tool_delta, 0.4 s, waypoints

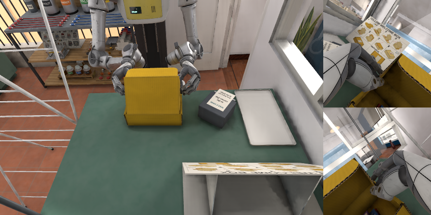R -187 568 620, 45 32 -83, -85 -12 -51, 10, tips 16 35 134, 27 63 136, 7 59 136, -12 63 130. L 41 565 603, -57 31 -76, -77 12 62, 5, tips 16 -37 134, 25 -59 135, 8 -57 136, -11 -61 130. Base. Camera 690, -5 75 66, 100 7 0

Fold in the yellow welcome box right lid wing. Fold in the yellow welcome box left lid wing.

R500500501501500500531t498486500i498520499m499519499r500518501 L499502503498499500495t501485495i498513494m499508497r500500500 B500500500
